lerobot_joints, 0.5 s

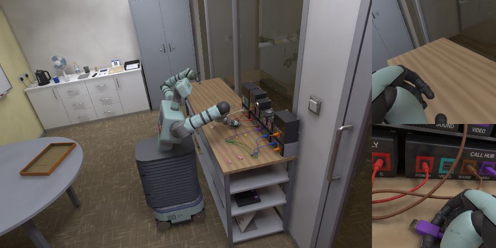R joints 132 38 -118 114 -157 71 -28, 589 6 -1, 31 49 -81, 85 -52 0, 6, tips 15 25 91, 15 51 92, 6 36 62. L joints 141 129 -85 131 -156 131 -113, 423 482 242, 52 -5 -85, -10 -100 0, 15, tips 14 -20 91, 14 -59 92, 6 -36 62. Torso joints 96. Base. Camera 42 -1586 1013, 8 87 -49, 98 -16 -13
{"right_j1.pos": 132.1, "right_j2.pos": 38.3, "right_j3.pos": -118.3, "right_j4.pos": 113.6, "right_j5.pos": -156.9, "right_j6.pos": 71.2, "right_j7.pos": -28.2, "right_grip.pos": 8, "right_thumb_x.pos": 14.6, "right_thumb_y.pos": 24.8, "right_thumb_z.pos": 91.0, "right_index_x.pos": 14.9, "right_index_y.pos": 50.7, "right_index_z.pos": 92.0, "right_middle_x.pos": 5.5, "right_middle_y.pos": 36.4, "right_middle_z.pos": 62.5, "left_j1.pos": 141.1, "left_j2.pos": 129.0, "left_j3.pos": -84.9, "left_j4.pos": 131.0, "left_j5.pos": -155.6, "left_j6.pos": 131.3, "left_j7.pos": -113.2, "left_grip.pos": 19, "left_thumb_x.pos": 14.0, "left_thumb_y.pos": -20.0, "left_thumb_z.pos": 90.6, "left_index_x.pos": 14.0, "left_index_y.pos": -58.9, "left_index_z.pos": 91.7, "left_middle_x.pos": 5.6, "left_middle_y.pos": -36.1, "left_middle_z.pos": 62.3, "t1.pos": 95.6, "forward.pos": 0.0, "left.pos": 0.0, "turn_left.pos": 0.0}

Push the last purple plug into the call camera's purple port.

{"right_j1.pos": 133.6, "right_j2.pos": 39.1, "right_j3.pos": -117.8, "right_j4.pos": 114.8, "right_j5.pos": -155.5, "right_j6.pos": 71.6, "right_j7.pos": -29.0, "right_grip.pos": 0, "right_thumb_x.pos": 19.6, "right_thumb_y.pos": 56.2, "right_thumb_z.pos": 66.6, "right_index_x.pos": 23.0, "right_index_y.pos": 23.8, "right_index_z.pos": 65.6, "right_middle_x.pos": 5.6, "right_middle_y.pos": 36.5, "right_middle_z.pos": 57.8, "left_j1.pos": 141.1, "left_j2.pos": 129.0, "left_j3.pos": -84.9, "left_j4.pos": 131.0, "left_j5.pos": -155.6, "left_j6.pos": 131.3, "left_j7.pos": -113.2, "left_grip.pos": 19, "left_thumb_x.pos": 14.1, "left_thumb_y.pos": -19.9, "left_thumb_z.pos": 90.6, "left_index_x.pos": 14.2, "left_index_y.pos": -58.9, "left_index_z.pos": 91.7, "left_middle_x.pos": 5.6, "left_middle_y.pos": -36.2, "left_middle_z.pos": 61.7, "t1.pos": 95.6, "forward.pos": -0.1, "left.pos": 0.2, "turn_left.pos": 0.0}
